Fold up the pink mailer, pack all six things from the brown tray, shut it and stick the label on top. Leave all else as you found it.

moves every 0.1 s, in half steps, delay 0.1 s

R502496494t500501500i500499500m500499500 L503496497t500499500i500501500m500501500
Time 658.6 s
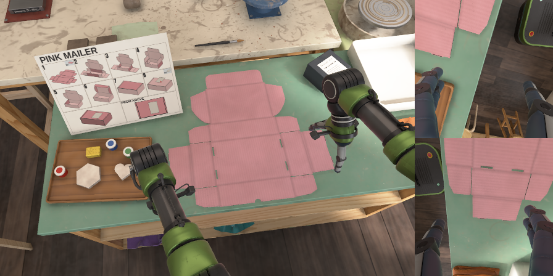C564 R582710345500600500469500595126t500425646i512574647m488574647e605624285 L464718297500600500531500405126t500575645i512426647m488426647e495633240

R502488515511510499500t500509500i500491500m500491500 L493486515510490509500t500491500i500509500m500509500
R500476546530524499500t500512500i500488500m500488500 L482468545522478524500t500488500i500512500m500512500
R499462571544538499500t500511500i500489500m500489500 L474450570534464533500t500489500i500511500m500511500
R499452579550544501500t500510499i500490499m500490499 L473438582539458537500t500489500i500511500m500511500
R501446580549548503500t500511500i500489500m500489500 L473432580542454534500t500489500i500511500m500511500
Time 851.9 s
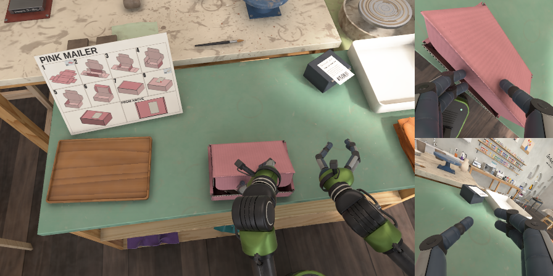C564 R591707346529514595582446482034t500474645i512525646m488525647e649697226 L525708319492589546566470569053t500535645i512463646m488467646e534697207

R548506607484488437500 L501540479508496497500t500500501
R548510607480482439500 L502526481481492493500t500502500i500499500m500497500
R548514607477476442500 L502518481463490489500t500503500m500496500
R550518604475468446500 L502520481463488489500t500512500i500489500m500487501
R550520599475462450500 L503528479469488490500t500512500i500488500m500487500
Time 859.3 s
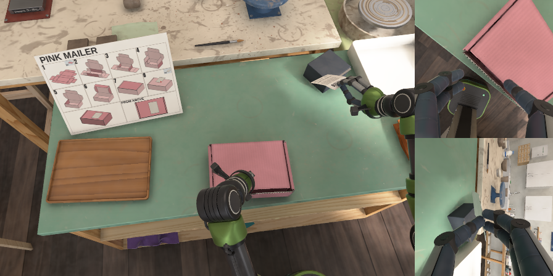C564 R597699392456536582483407532000t500493644i512506646m488505647e632692271 L509710309496599517574491567064t500541645i512460646m488460646e527694216

R394496407498518499500 L465494508501526498500t500495500i500505500m500505500
R392496406498518499500 L471494515503524493500t500495500i500505500m500505500
R392496406497518501500 L477494525505520485500t500495500i500505500m500505500
R392496406497518501500 L487494532508516479500t500495500i500505500m500505500
R394496407497518501500 L493494537508510475500t500495500i500505500m500505500
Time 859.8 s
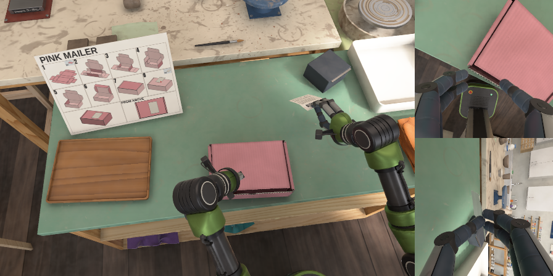C564 R574698371469538587487408536000t500493644i512506646m488505647e626695259 L502709312503598519585488550050t500534645i512467647m488467646e521691222

R394498407498516499500 L499494539508506475500t500495500i500505500m500505500
R394496407498518499500 L501494540508506475500t500495500i500505500m500505500
R394496407498518499500 L503494539509506473500t500495500i500505500m500505500
R394498407496518498500 L503494539509506473500t500495500i500505500m500505500
R394502407496518500500 L503494539509506473500t500495500i500505500m500505500
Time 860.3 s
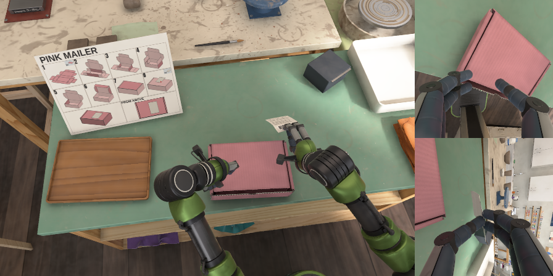C564 R550698351482540590492408539000t500493644i512506646m488505647e618695255 L501708321523594523584469544036t500527645i512474647m488474646e515687229

R393508409496518500500 L502494541509506473500t500495500i500505500m500505500
R400518412498516499500 L503496539509504473500t500495500i500505500m500505500
R424528432498512499500 L502494541509504473500t500495500i500505500m500505500
R451538454498508499500 L503496539508506475500t500495500i500505500m500505500
R479536479 L505494540508506475500t500495500i500505500m500505500
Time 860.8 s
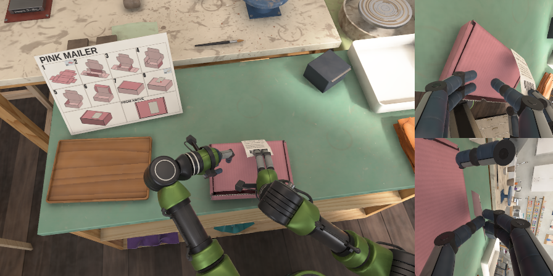C564 R527701331494542591497409542000t500493644i512506646m488505647e604691253 L502707330544586527577449538021t500519645i512481647m488481646e509681236

R495534491 L505496540508506475500t500495500i500505500m500505500
R502530492495500502500 L505494540509504473500t500495500i500505500m500505500
R502530486488500501500 L508496539508504475500t500496500i500505500m500505500
R502530481484498501500 L534504532506504483500t500496499i500503499m500503499
R504530482482498500500 L561514525t500499500i500502500m500502500
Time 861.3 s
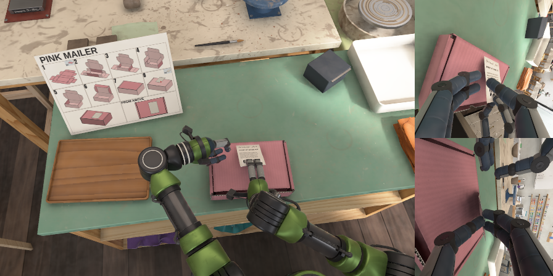C564 R524709328496545589498410545000t500493644i512506646m488505647e603690252 L503706340561573529566432531007t500512645i512488647m488488647e503672244

R506530483480500499500 L581524517501500498500t500495498i500504499m500504499
R505528485480500499500 L585530512t500501500i500499500m500499500
R503518488485500499500 L582540509i500500501m500500501
R503510495 L571548505t500502501i500499501m500499501
L547546503
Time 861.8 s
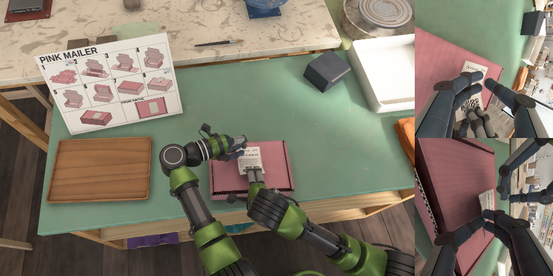C564 R525716324496557582497417556000t500493644i512506646m488505647e603690253 L518712344564571530564429530003t500510645i512490646m488490646e510674245

Rt500508496i500489495m500489494 L523536498
L507526499
L504522497
L504516497
Lm500496501
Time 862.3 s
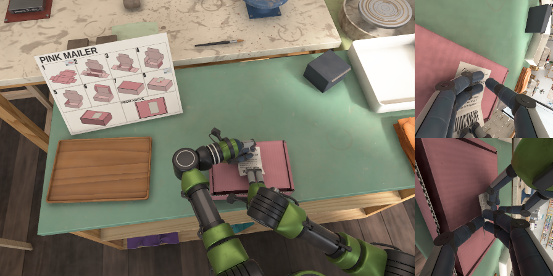C564 R525716324496558582497418557000t500493644i512505646m488505646e603690253 L524719345564571530564429530000t500511645i512493646m488494646e512675246

Li500495501
Lm500493502
Li500493502m500491503
Rt500507498i500493497m500492497 Li500491503m500490503
R502496496t500502499i500498499m500497499 Lm500489503
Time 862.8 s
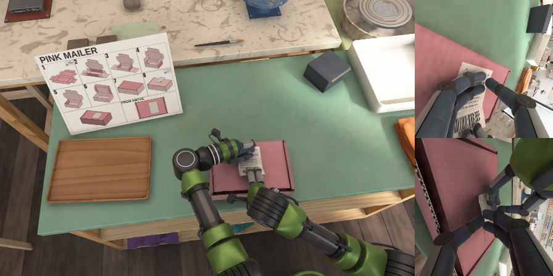C564 R525716324496558582497418557000t500492644i512505646m488505646e603690253 L524720345564571530564430530000t500511645i512495645m488495645e512675246

R503496495t500499500i500501500m500501500 L505510498i500490503m500489503
R503496495t500498500i500502500m500502500 Li500490503m500488503
R502498492t500497500i500504500m500504500 Li500489503m500487504
R503496490t500497499i500505500m500505500 Lm500487504
R502496487t500493499i500508500m500508500 Li500488503m500486504
